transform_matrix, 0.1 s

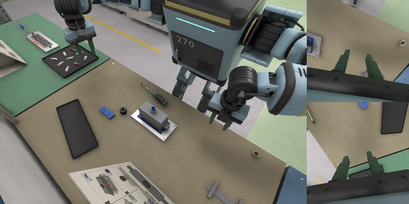R 453 -333 1074, 1 0 -100, 99 -16 1, 44. L 342 265 983, 0 0 -100, -14 99 0, 41. Base. Camera 731 288 1504, -47 -41 -78, -65 76 -1
right matrix: 0.156 0.988 0.009 0.453 0.988 -0.156 -0.002 -0.333 0.000 0.009 -1.000 1.074; gripper: 0.044
left matrix: -0.991 -0.136 0.000 0.342 -0.136 0.991 -0.001 0.265 0.000 -0.001 -1.000 0.983; gripper: 0.041
base: 0.000 0.000 0.000

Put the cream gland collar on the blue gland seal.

right matrix: 0.156 0.988 0.006 0.453 0.988 -0.156 -0.003 -0.333 -0.002 0.006 -1.000 1.072
left matrix: -0.985 -0.170 -0.006 0.324 -0.170 0.985 0.010 0.316 0.004 0.010 -1.000 0.967
